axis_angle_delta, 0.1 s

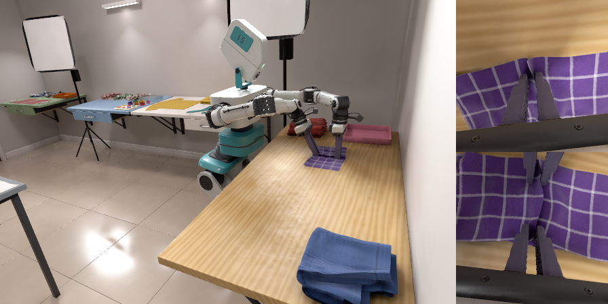R 464 6 797, 45 4 -89, 10 -100 0, 12. L 566 20 794, 1 0 -100, 10 -99 0, 13. Base. Camera 862 -1292 1369, -54 75 -38, 83 56 -8

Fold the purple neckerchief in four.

right position: -0.2 -0.1 -0.6; rotation: -0.37 0.93 0.02 0.9; gripper: 1.1
left position: 0.0 -0.1 -0.5; rotation: -0.21 0.97 -0.13 0.5; gripper: 1.2
